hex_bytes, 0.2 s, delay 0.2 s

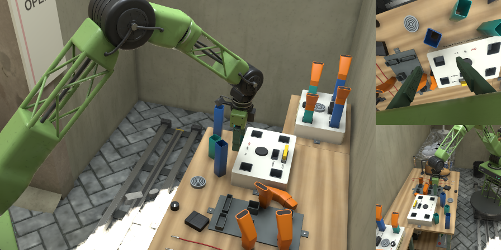R 178 880 1137, 1 100 0, 31 -1 95, 80. Base. Camera 1049, 0 58 81, 100 -1 0

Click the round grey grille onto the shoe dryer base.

A036C58C58008008003B1800800800
